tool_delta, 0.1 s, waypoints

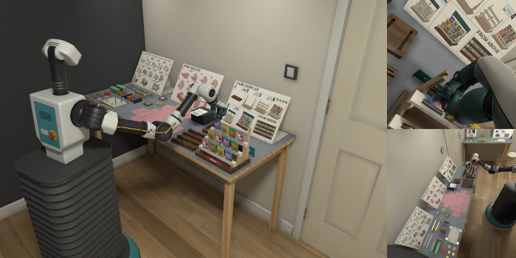R 131 802 1625, 1 100 -5, 68 3 73, 0, tips 15 41 124, 24 53 125, 6 54 125, -10 43 56, -22 42 51. Base. Camera 1798, 0 47 88, 100 0 0

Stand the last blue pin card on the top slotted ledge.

R500500500504502503500t501510496i499495498m500496498r500500500l501500500 B500500500
